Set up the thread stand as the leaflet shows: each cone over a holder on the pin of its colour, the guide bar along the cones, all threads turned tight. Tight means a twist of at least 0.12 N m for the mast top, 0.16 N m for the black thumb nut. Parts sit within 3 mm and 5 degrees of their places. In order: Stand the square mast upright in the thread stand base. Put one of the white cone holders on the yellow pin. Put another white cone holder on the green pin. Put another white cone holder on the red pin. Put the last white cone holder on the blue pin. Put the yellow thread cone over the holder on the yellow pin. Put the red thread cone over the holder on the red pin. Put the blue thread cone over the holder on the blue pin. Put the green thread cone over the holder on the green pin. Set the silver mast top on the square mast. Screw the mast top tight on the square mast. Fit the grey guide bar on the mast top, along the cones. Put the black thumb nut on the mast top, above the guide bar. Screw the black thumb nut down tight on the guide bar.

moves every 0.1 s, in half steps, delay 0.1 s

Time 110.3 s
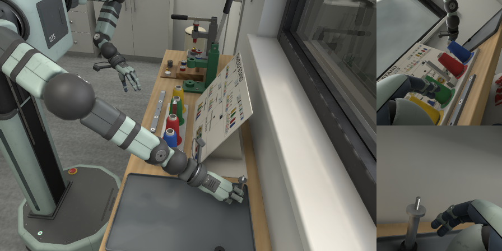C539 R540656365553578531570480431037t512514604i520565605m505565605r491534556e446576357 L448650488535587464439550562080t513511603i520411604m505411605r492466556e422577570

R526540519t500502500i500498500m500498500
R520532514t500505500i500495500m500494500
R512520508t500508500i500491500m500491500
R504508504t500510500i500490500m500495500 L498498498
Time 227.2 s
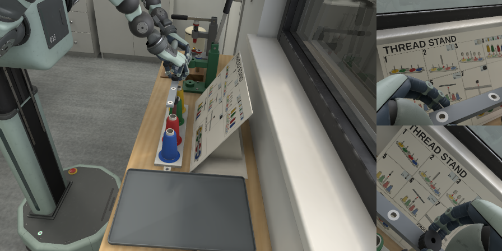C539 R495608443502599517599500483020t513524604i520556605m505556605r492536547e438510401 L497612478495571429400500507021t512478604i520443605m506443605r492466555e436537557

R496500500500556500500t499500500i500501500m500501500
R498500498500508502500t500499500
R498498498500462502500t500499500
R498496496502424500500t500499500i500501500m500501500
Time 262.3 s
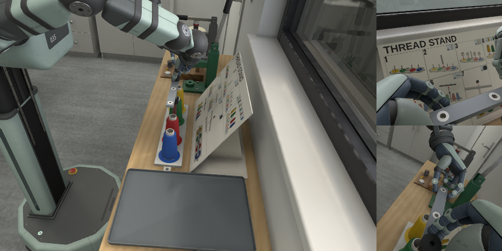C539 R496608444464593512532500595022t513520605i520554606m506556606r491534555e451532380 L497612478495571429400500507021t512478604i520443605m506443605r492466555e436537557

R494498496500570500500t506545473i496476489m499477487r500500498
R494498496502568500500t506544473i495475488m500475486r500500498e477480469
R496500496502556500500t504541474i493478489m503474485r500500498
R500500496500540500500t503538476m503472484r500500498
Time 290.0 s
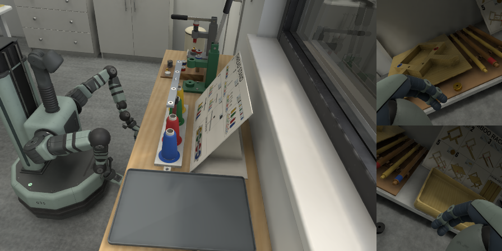C539 R428810488508597525595500469039t513513605i519565605m505565605r491534556e414701465 L438808577505591458401500488040t513487604i520435605m505434606r492466556e384712635

R500536500e498536498 L500534500e498538500
R500526500e496528498 L498526498e494532502
R500518500e498520498 L498518500e496524502
R500510500 L500508500
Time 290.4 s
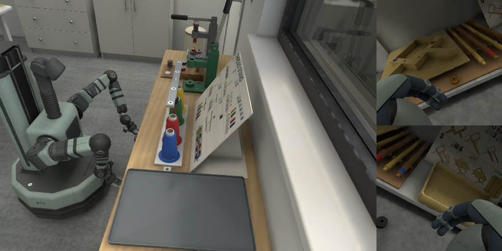C539 R428817488508597525595500469039t513513605i519565605m505565605r491534556e414708465 L438815577505591458401500488040t513487604i520435605m505434606r492466556e383720635

hold
hold
R498500500
hold
hold
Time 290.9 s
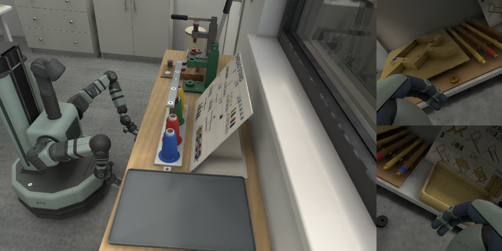C539 R428818488508597525595500469039t513513605i519565605m505565605r491534556e414710465 L438815577505591458401500488040t513487604i520435605m505434606r492466556e383721635

R502486500504498500500t500499500i500501500m500501500 L500504488t500501500i500499500m500499499
R506468498508494500500 L504510474502498500500
R510442496516486500500 L509516452502496500500m500499500
R514422496526478500500t500499500 L511522432504494500500
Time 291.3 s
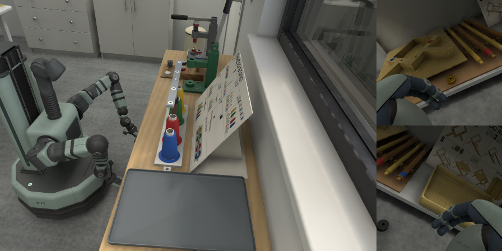C539 R429814488507596529596502472040t512513605i520566605m505566605r491534556e413706460 L439817574505591459401500487041t513488604i520434605m505434605r492466556e387721633

R516414496536472501500e415470314 L514524412506492502500
R516418496542466501500e405500330 L516526400506490502500
R518422496548462499500e409520360 L516526392508488502500
R518426496550462499500e422530395 L516526388510484502500
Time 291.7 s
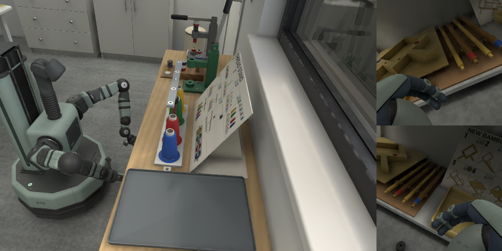C539 R432796488497584554600508494041t512512605i520566605m505566605r491534556e397699425 L442823554506593463402499481041t513488604i520434605m505433605r492466556e407724616

R516424496548462501500e439532427 L518526386510482502500
R516418496548462501500e459528453 L520528384510482502500
R516414496544464501500e475524470 L520534388510482502500
R514416498536470501500 L516542392510484502500
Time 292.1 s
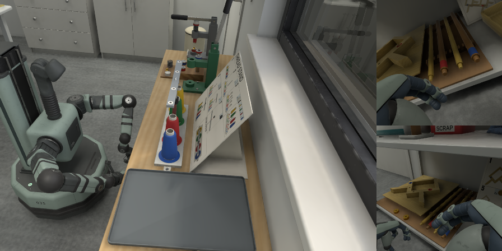C539 R435779488478560577597504524041t512512605i520566605m505566605r491534556e383705408 L446829529509595470405499469041t513488604i520434605m505433605r492466556e422733585

R510430500524480500500 L514548408508490500500
R508452502514488502500 L511554430504494500500
R504474502 L509546458502496500500
R500490502502498500500 L504534480
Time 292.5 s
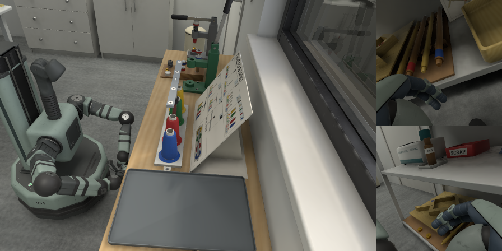C539 R437765488467547582593500537041t512512605i520566605m505566605r491534556e381707406 L449840512510596475407500462041t513488604i520434605m505433605r492466556e422746561

L502518494500498498500
L500508500
hold
hold
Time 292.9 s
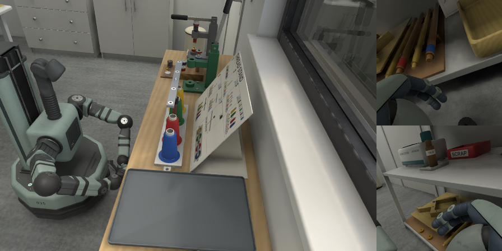C539 R437765488467547582593500538041t512512605i520566605m505566605r491534556e380707406 L449844510510596476408500461041t513488604i520434605m505433605r492466556e420750557

hold
hold
L502498502
R500500502 L502500504
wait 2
R500498502 L500500500
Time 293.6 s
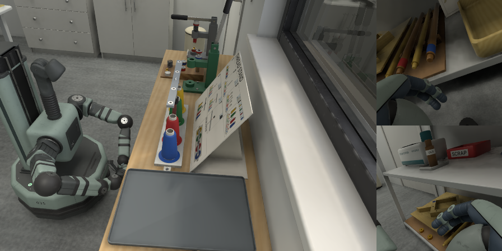C539 R437765488467547582593500538041t512512605i520566605m505566605r491534556e381707406 L450844511511596476408500461041t513488604i520434605m505433605r492466556e420750557

L500510496
L498526492
L496540492502502502500
L498548492t500498500i500501500m500502500
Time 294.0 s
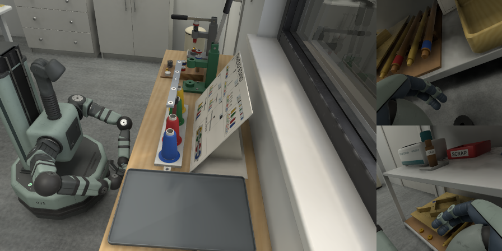C539 R438765489467547582593500538041t512512605i520566605m505566605r491534556e381707406 L449848509510597476408500461041t513488604i520434605m505433605r492466556e420752556

L500540494500500500500t500494500i500505500m500505500
L500526496t500491500i500508500m500509500
L500510498t500489500i500511500m500511500
L500502498t500498500i500501500m500502499
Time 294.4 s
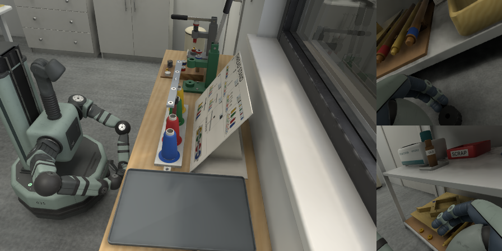C539 R438765489467547582593500538041t512512605i520566605m505566605r491534556e381707406 L450856508510597477408500461030t513482604i520440605m505439605r492466556e417757552

Lt501491498i499503499m500505498r500500498
Lt501485495i499506498m500506497
Lt501486496i499506499r500500497
Lt501489497i499506499m500507498
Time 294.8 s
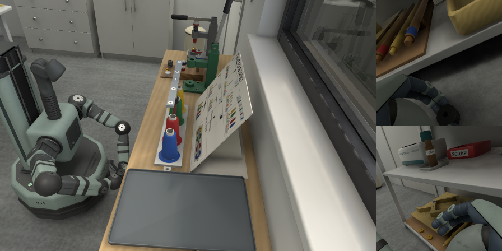C539 R438765489467547582593500538041t512512605i520566605m505566605r491534556e381707406 L450856508510597476408500461021t513476603i520442605m505442604r492466554e417758552

Li499507499r500500498
Lr500500498
Lr500500498
hold
L500492502498500500500r500500498
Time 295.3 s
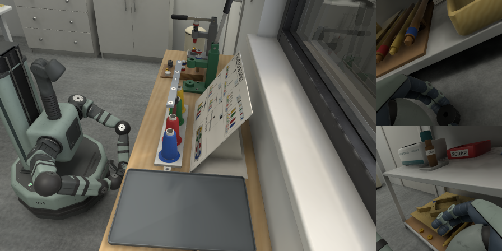C539 R438765489467547582593500538041t512512605i520566605m505566605r491534556e381707406 L450856508510597476408500461021t513477604i520443605m505443604r492466551e417758552

L500478502494500500500
L500456504480498500500
L496432510462496501500r500499498e528448583
L492418516446494503500t501488497e526436610
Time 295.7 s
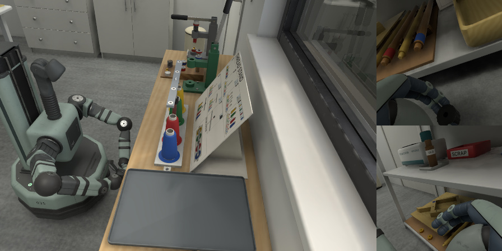C539 R438765489467547582593500538041t512512605i520566605m505566605r491534556e381707406 L449849509510594467408496461021t513477604i520443605m505443604r492466549e419754556

L488418520434492507500e514438626
L484426522428492511500t501486496i499508498m500507498r500499499e498454622
L484438522428492515500t501484495m500508497e484480614
L484448522428492519500t501483494i499509497m500509497
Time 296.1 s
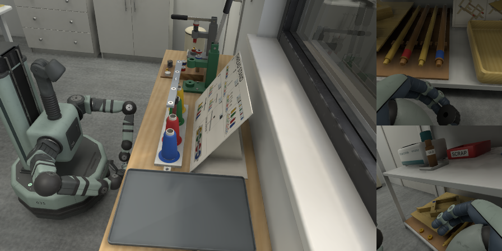C539 R438765489467547582593500538041t512512605i520566605m505566605r491534556e381707406 L446832511508568427412471463021t513477604i520443605m505443605r492465548e422742581

L484454522428492521500t502481494i499510497m499510497
L486458522430492523500
L486460520431492527500
L484464520431492531500
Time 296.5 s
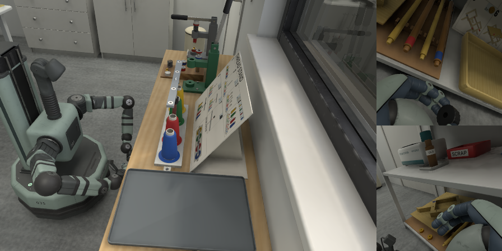C539 R438765489467547582593500538041t512512605i520566605m505566605r491534556e381707406 L443821515506524403421442481020t512477604i520443605m504444605r492464547e416745601

L482464518433492535500
L480464518437492539500
L478462518439492541500t502485496i499508498m501508497r500499499
R498502506 L474460518441492545500t501488497i499507499m501507498
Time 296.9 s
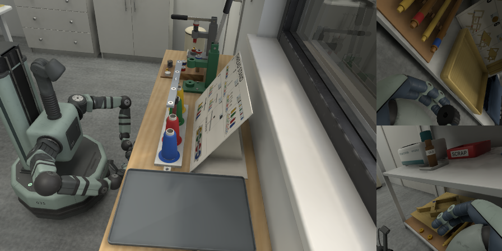C539 R438765489467547582593500538041t512512605i520566605m505566605r491534556e381707406 L439811519512479403441420511020t512477604i520443605m504444605r492464547e409752611

R498508518 L474456518445492547500
R495516534 L470448521447492549500
R495524548 L466438523449492553500
R493528558 L466430523455492551500
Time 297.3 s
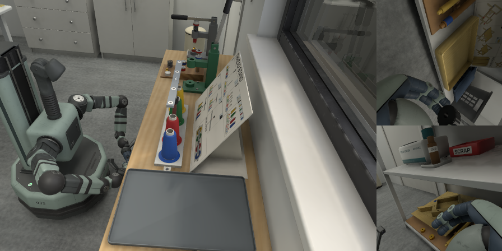C539 R437768494467547582593500538041t512512605i520566605m505566605r491534556e384707408 L433800524531449420471414542021t512478604i520444605m505444605r492463546e402756618

R493528560 L470426519465494545500
R493528558 L480434510473496536500
R493526554502502500500 L494456496484498522500
R495522544 L502476492492498510500
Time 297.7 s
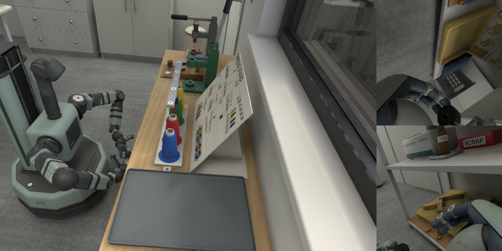C539 R436774506467547582593500538041t512512605i520566605m505566605r491534556e393710414 L429786527551445434494422562021t512478604i520444605m505444605r492463546e395751626

R497514530
R498506518 L500498498500500500500t502486496
hold
hold
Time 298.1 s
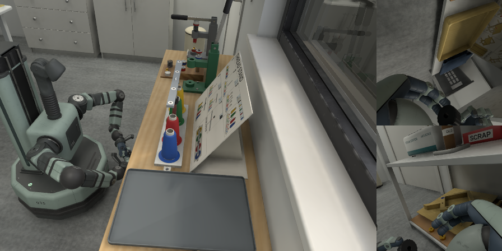C539 R435777512467547582593500537041t512512605i520566605m505566605r491534556e398712419 L429784526553445436496423563021t512478604i520444605m505444605r492463546e395750626

hold
hold
hold
R500500498
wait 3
R496502510
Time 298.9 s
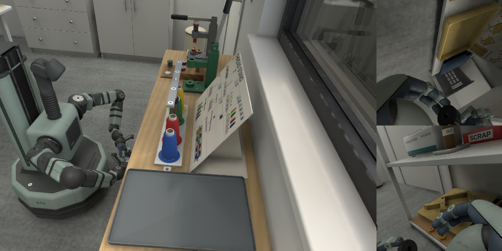C539 R435777512467547582593500537041t512512605i520566605m505566605r491534556e398712419 L429784526553445436496423563021t512477604i520444605m505444605r492463546e395750626

R492508522
R487512532
R487516534
R487520534
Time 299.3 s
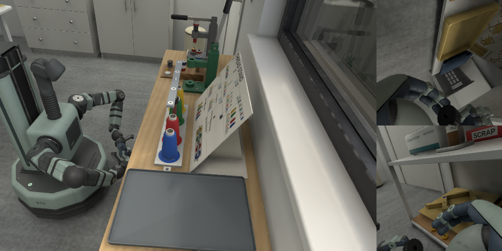C539 R434779516467547582593500537041t512512605i520566605m505566605r491534556e401713421 L429784526553445436496423563021t512477604i520444605m505444605r492463546e395750626

R487522530
R490518524 Lt503487497
R494510514
R496504506
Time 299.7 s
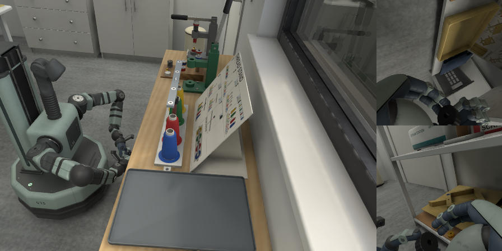C539 R432783523467547582593500537041t512512605i520566605m505566605r491534556e405717426 L429784526553445436496423563021t513478604i520444605m505444605r492463546e395750626

R498500502
hold
hold
R500500500t500502500i500499500m500498500
R500500502t500506500i500495500m500494500 Lt500486496
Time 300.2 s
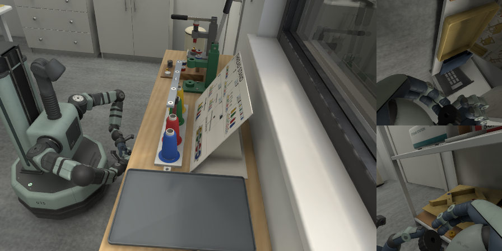C539 R431784524467547582593500537041t512512605i520566605m505566605r491534556e405718426 L429784526553445436496423563021t514478604i520444605m505444605r492463546e395750626

Rt500509500i500492500m500491500
Rt500511500i500489500m500489500
Rt500506500i500494500m500497500
Rt501506499i500498500m500497499r500500499
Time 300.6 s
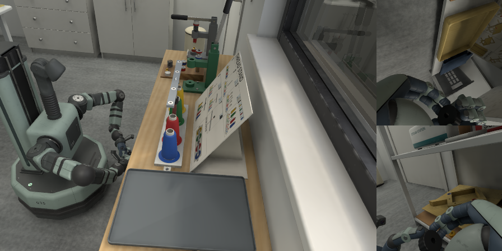C539 R431784524467547582593500537024t512521605i520557605m505557606r491534556e406718427 L429784526553445436496423563021t513478604i520444605m505444605r492463546e395750626

Rt501513496i500496498m500495497r500500497
Rt502520493i499492497m499491496
Ri499491497
Rt502520494i499490498m499490497r500500498
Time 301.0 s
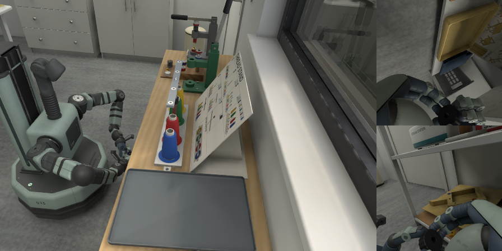C539 R431784524467547582593500537021t513523604i520557605m505556605r491534553e406718427 L429784526553445436496423563021t513478604i520444605m505444605r492463546e395750626

Rt502519494r500500498
Rr500500498
Rr500500498
hold
Ri498490497r500501498 Lt500490498i499505498m500505498
Lt500497499i500502499m500502499
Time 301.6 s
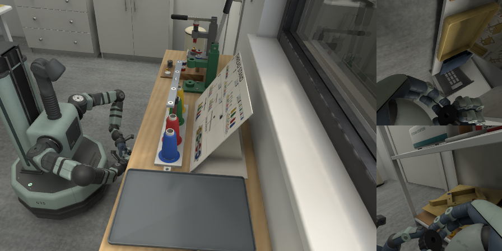C539 R431784524467547582593500537020t512523604i520556605m505555605r491534550e406718427 L429784526553445436496423563021t513478604i520444605m505444605r492463546e395750626

Lt500501500i500499500m500499500
Rr500501498
Li500499500m500499500
Lt500501500i500499500m500499500
Lt500503500i500497500m500497500
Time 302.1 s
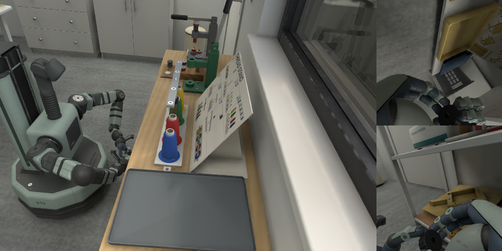C539 R431784524467547582593500537020t512523604i519557605m505555605r491536547e406718427 L429784526553445436496423563025t514480604i521442605m505443605r492463546e395750626

Lt500507500i500493500m500493500r500501502
Lt499508500i500492500m500491500r500501504
Lr500501504
Li499497500r500501504
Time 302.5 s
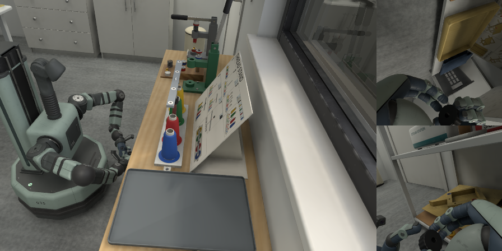C539 R431784524467547582593500537020t512523604i519557605m505555605r491536547e406718427 L429784526553445436496423563038t513486605i521435605m506435605r492464549e395750626

Lt500501500m500499500r500501504
Lr500501504
Lr500501504
hold
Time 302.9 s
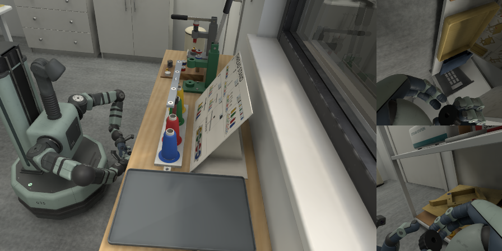C539 R431784524467547582593500537020t512523604i519557605m505555605r491536547e406718427 L429784526553445436496423563042t513488604i520433605m506433605r492466554e395750626

hold
L498500502
L498500504
L496502506
L492506508
